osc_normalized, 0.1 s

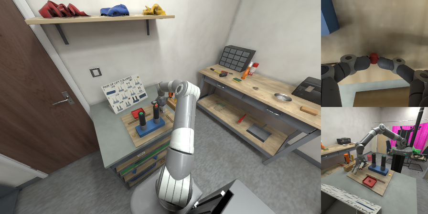R 633 -362 891, 3 0 -100, 98 -21 2, 12, tips 0 -20 158, 30 112 167, 0 15 161, -30 112 167. Camera 7 107 1657, 59 -44 -68, -60 -80 0

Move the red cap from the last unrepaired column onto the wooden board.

[-0.003, 0.003, -0.025, -0.003, -0.003, 0.002, 1.00, 0.000, 0.000, 0.000, 0.000, 0.000, 0.000, 0.000, 0.000, 0.000, 0.000, 0.000, 0.000]
